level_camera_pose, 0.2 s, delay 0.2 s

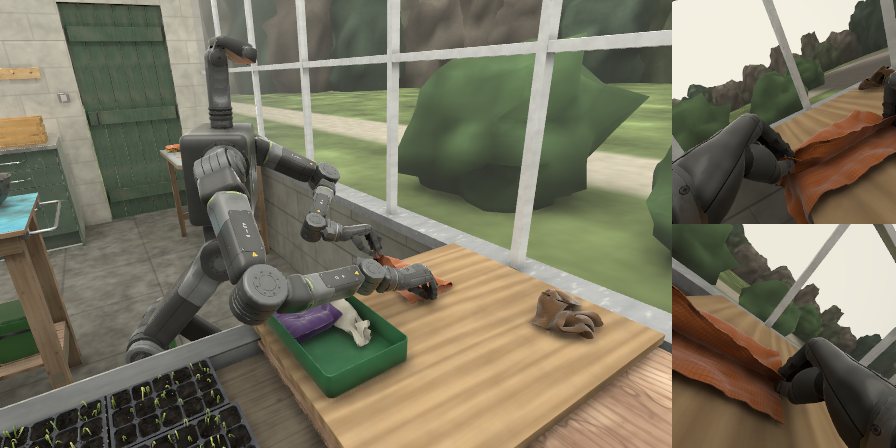R 227 587 971, 49 84 23, 76 -54 35, 0, tips 15 39 125, 22 51 126, 4 47 126, -12 47 122, -28 49 109. L 110 549 1161, 60 79 -10, -77 54 -34, 0, tips 14 -36 125, 22 -49 125, 4 -49 125, -13 -47 121, -28 -49 110. Base. Camera 1379, -1 36 93, 100 4 0
R557647493549584523576446535000t500500500i500500500m500500500r500500500l500500500 L528637540560579490423554466000t500500500i500500500m500500500r500500500l500500500 B500500500

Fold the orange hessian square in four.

R558647490549584523577446535000t502514496i499492497m500496498 L528637539t502487495i499508497m500502499
